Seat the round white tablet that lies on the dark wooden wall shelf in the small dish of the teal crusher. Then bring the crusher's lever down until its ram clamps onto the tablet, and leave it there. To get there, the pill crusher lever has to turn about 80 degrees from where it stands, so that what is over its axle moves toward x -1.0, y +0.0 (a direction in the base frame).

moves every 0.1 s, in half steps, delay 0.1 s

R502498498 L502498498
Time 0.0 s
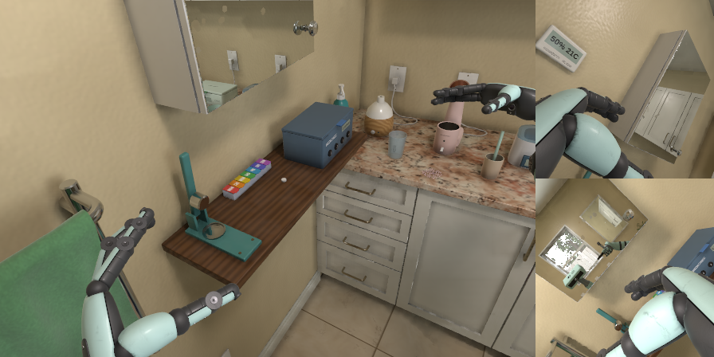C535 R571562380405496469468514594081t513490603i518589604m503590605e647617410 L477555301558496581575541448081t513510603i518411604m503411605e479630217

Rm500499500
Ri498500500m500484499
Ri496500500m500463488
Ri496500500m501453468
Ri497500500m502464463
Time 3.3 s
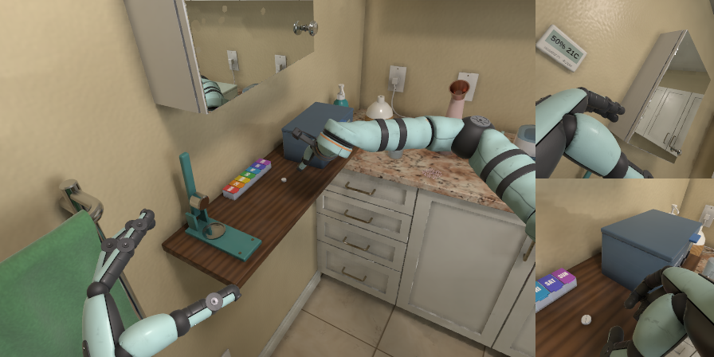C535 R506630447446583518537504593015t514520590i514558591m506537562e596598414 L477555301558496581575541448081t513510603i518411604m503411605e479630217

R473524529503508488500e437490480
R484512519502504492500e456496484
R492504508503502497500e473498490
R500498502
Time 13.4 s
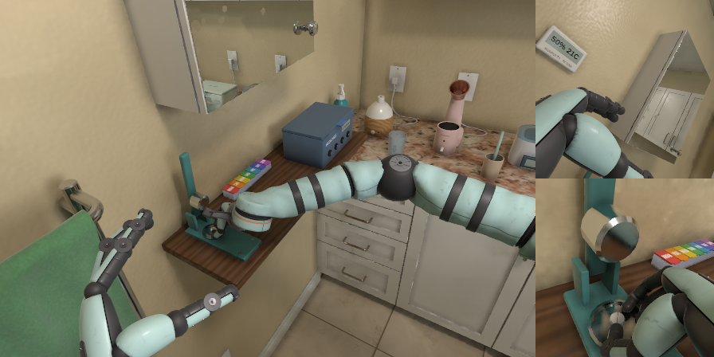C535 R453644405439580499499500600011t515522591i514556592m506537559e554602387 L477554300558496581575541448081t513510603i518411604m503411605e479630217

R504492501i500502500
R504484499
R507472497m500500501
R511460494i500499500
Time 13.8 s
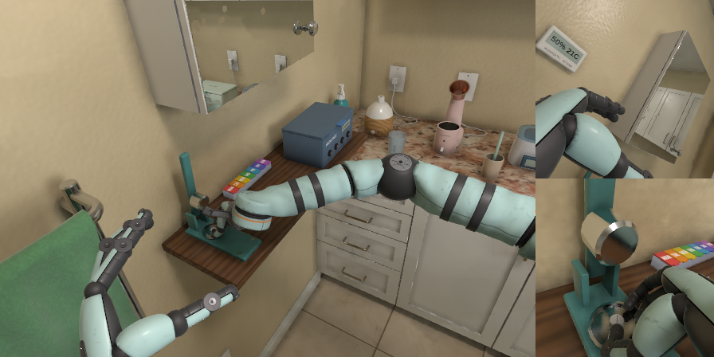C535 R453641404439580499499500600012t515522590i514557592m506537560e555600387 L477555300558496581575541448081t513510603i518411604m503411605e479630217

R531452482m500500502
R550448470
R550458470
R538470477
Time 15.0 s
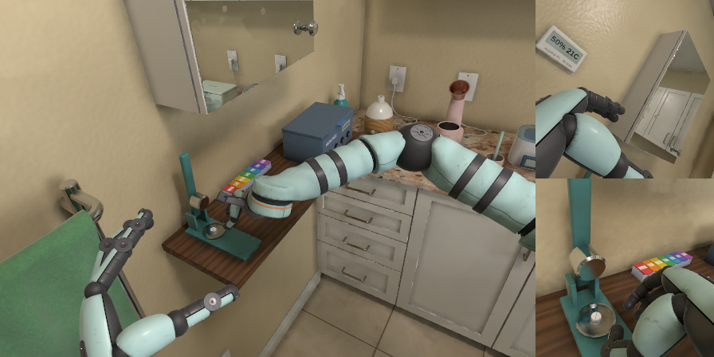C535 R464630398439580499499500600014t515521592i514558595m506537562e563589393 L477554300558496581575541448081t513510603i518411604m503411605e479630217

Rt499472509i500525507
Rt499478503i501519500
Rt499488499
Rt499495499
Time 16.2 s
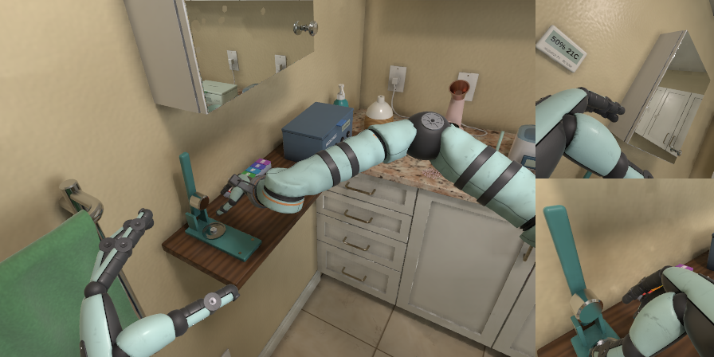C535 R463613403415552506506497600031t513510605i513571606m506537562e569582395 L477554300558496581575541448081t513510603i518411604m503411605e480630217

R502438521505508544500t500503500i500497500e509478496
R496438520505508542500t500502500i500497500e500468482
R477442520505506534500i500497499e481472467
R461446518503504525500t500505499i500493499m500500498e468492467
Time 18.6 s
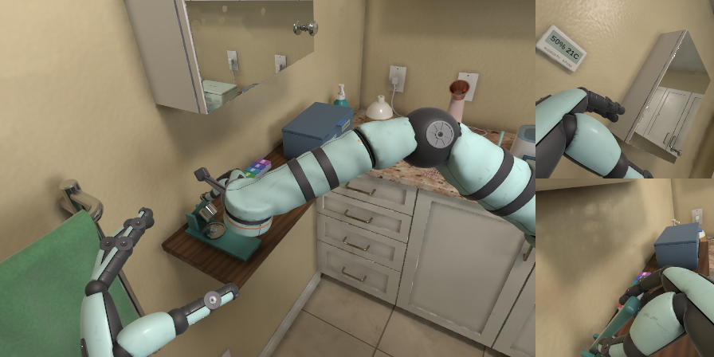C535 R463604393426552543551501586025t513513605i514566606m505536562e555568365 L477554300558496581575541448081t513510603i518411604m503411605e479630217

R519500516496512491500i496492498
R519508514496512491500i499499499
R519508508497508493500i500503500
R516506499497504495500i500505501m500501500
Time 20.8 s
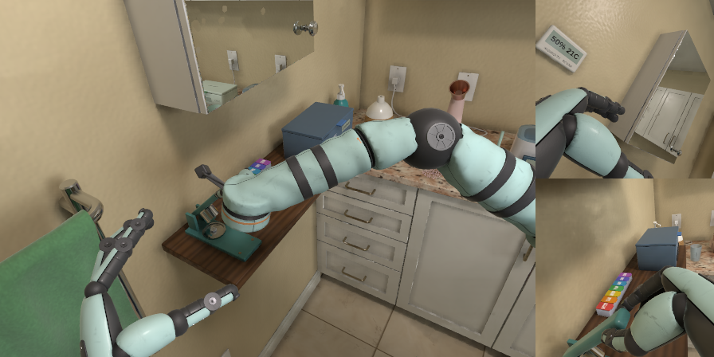C535 R468607394434559546557500582010t513522604i513553606m505537560e555568365 L477555300558496581575541448081t513510603i518411604m503411605e479630217

R526530483489500485500e496508509
R528542484486500481500
R526552483483500476500
R521550486484500478500
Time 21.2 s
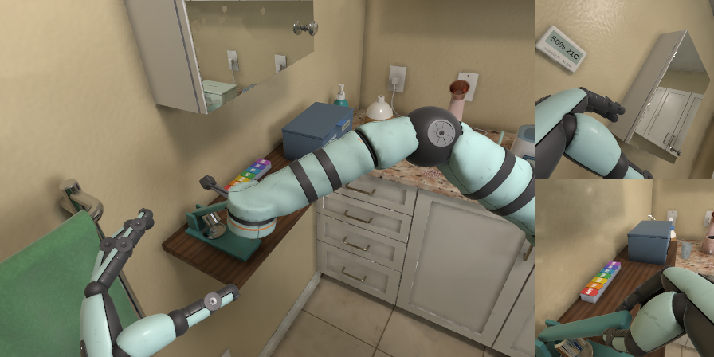C535 R473618390444573539557500582010t513523604i513553606m505537557e555569366 L477554300558496581575541448081t513510603i518411604m503411605e479630217

R514544491486500481500
R510532494489500485500
R507520497494500490500
R504514499495500495500
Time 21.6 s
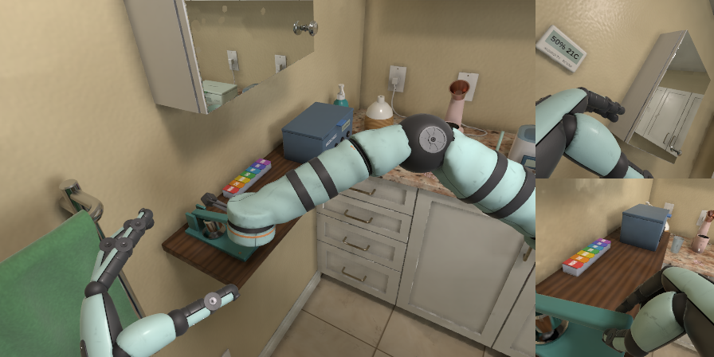C535 R475626389452582533557500582010t513523604i513554606m505537557e553572367 L477554300558496581575541448081t513510603i518411604m503411605e479630217

R504510499495500495500
R504508499497500495500
R502506498498500498500t501504500
R502504498498500498500
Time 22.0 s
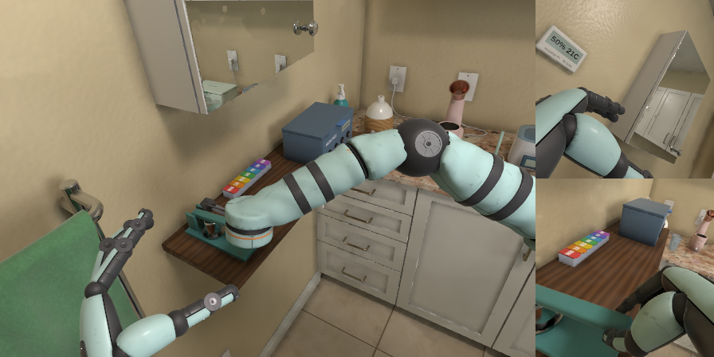C535 R476629388456584531557500582010t513523604i513554606m505537557e552573367 L477554300558496581575541448081t513510603i518411604m503411605e479630217

R502504498
R502504500498500500500
R502502500
hold
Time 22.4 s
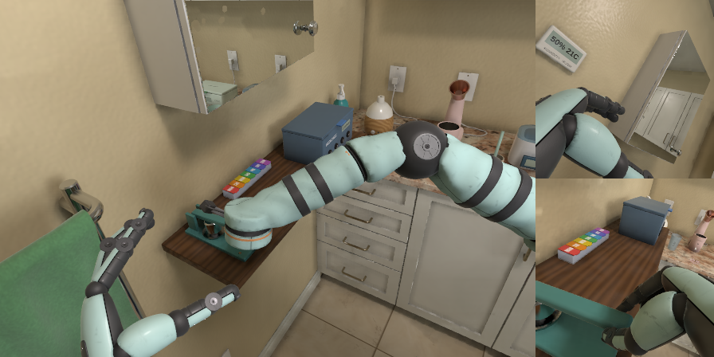C535 R476629388457585530557500582010t513523605i513554606m505537557e552574367 L477554300558496581575541448081t513510603i518411604m503411605e479630217

hold
R504500499t500502500i500496499
Rt500501500i500499500
R504498499t500499500i500501500
R507496497t500498500i500502500
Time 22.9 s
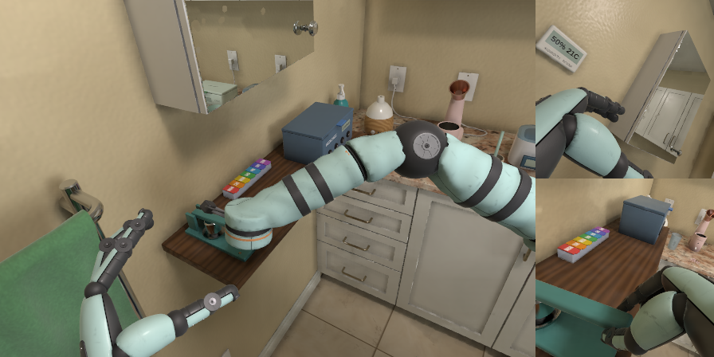C535 R476630388457585530557500582011t514522605i513555606m505537557e552574367 L477555300558496581575541448081t513510603i518411604m503411605e479630217

R509492496t500497500i500502500
R511486496t500497500i500502500
R516474493t500492500i500509499m500500502
R521464488t500491500i500510499
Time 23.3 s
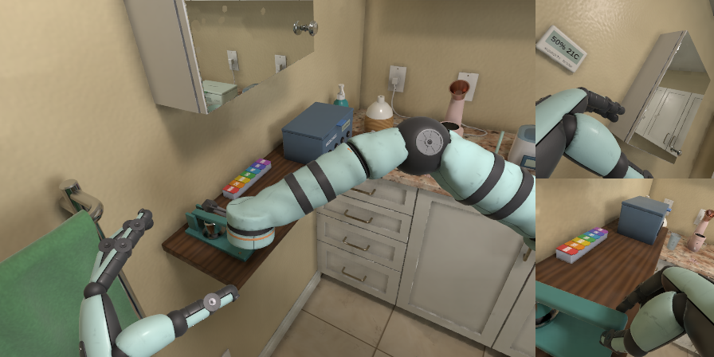C535 R478627387456585530557501582017t514519605i513559606m505537557e554571367 L477554300558496581575541448081t513510603i518411604m503411605e479630217

R528452484t499494500i499508499m500501503
R533444481m500500504
R532448482i499500500
R526458485
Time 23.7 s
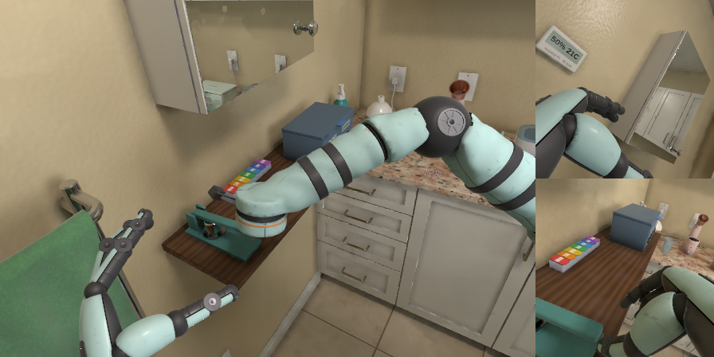C535 R484615382456585530557501582026t513513605i512566605m505537562e560562366 L477554300558496581575541448081t513510603i518411604m503411605e479630217

R518470492
R511482494
R507490497
hold
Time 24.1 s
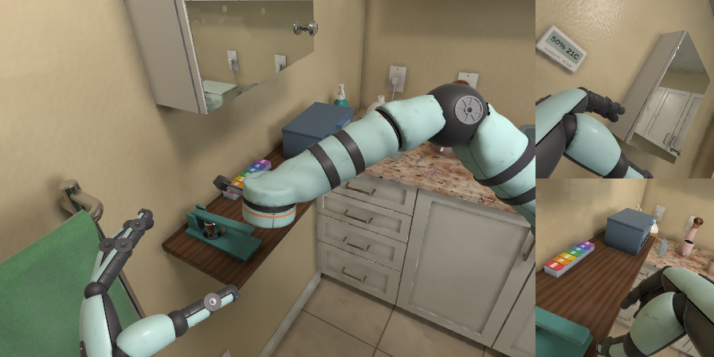C535 R486612381456585530557501582026t513513605i512566606m505537562e562559366 L477555300558496581575541448081t513510603i518411604m503411605e479630217

hold
hold
hold
hold
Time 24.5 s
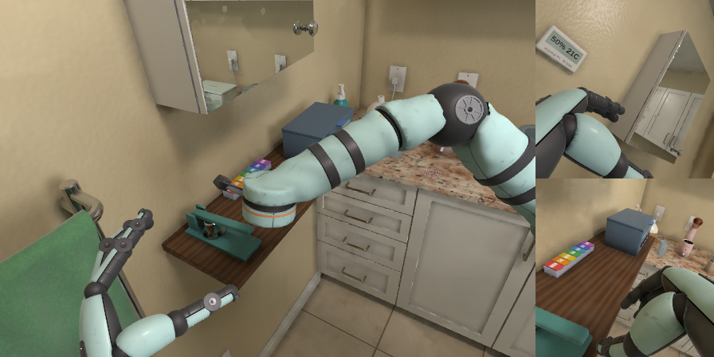C535 R486612381457585530557501582026t513513605i512566606m505537562e562559366 L477554300558496581575541448081t513510603i518411604m503411605e479630217

hold
hold
hold
hold
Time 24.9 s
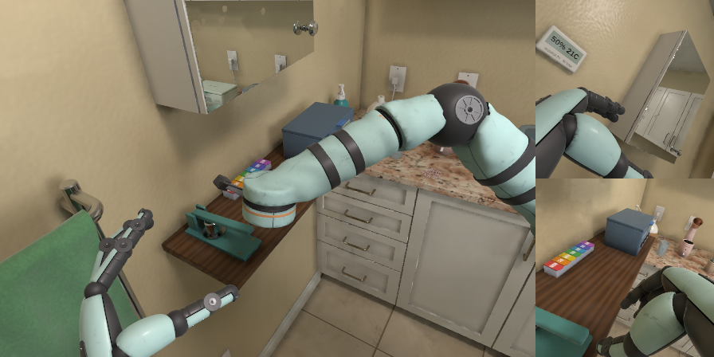C535 R486612381457585530557501582026t513513605i512566606m505537562e562559366 L477554300558496581575541448081t513510603i518411604m503411605e479630217

done
